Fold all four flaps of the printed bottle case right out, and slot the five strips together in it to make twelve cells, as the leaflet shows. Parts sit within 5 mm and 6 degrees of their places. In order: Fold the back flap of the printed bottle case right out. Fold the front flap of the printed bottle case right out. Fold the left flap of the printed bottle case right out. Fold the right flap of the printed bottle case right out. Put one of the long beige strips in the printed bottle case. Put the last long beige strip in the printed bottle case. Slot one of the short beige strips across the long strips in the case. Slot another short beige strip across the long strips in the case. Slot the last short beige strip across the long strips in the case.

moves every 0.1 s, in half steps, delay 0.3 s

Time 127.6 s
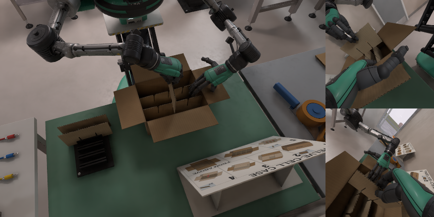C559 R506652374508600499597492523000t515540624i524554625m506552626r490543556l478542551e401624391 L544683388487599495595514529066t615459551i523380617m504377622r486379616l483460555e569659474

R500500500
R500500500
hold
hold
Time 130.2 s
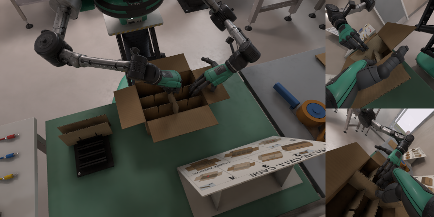C559 R506667374508600501592493537000t514540624i523554626m506553626r490543556l478542551e403631392 L544683388487599495595514529066t615459551i523380617m504377622r486379616l483460555e569660474

R500510502
R500516500
R500520500
R500522502
R500524500
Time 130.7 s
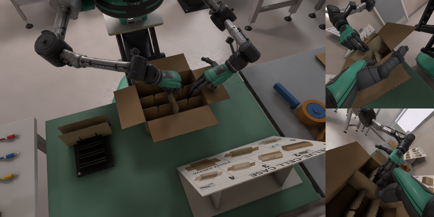C559 R506668374508600500592493537000t514540624i523554626m506553626r490543556l478542551e403631392 L544683388487599495595514529066t615459551i523380617m504377622r486379616l483460555e569660474

R500526500
R500526502
R498522502
R498518500
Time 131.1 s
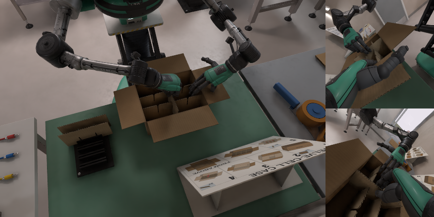C559 R506672374508600501592493537000t514540624i523554626m506553626r490543556l478542551e403634393 L544683388487599495595514529066t615459551i523380617m504377622r486379616l483460555e569660474

R500510500
hold
hold
Rt500508497i499497498m500494496
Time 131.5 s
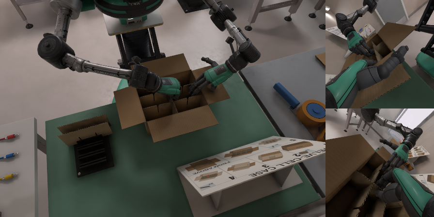C559 R505678374508600501593493537000t514540624i523554626m506553626r490543556l478542551e403636394 L544683388487599495595514529066t615459551i523380617m504377622r486379616l483460555e569660474

Rt500503499i500499499m500498499
Rt500499500i500501500m500501500
Rt500499500i500502500m500501500
Rt500498500i500502500m500502500
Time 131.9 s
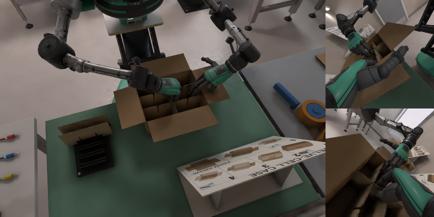C559 R506678374508600500593493537000t514540624i523554626m506552626r490543556l478542551e403636394 L544683388487599495595514529066t615459551i523380617m504377622r486379616l483460555e569660474

Rt500498500i500503500m500503500
Rt500495500i500505500m500507500r500499502l500499501
Rt500494500i500505500m500507500r500497503
Rr500498506l501498505
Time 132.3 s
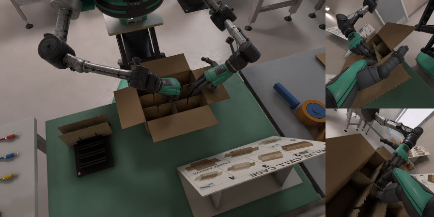C559 R506678374508600500592493537002t514538625i523556625m506554626r490543556l478542551e403636394 L544683388487599495595514529066t615459551i523380617m504377622r486379616l483460555e569660474

Rt501498500r500499504l500499504
R500498500r500500503l501499506 L500496500
R500488500r500500502 L502482500
R500472500r500500502l501499504e499482496 L503464503
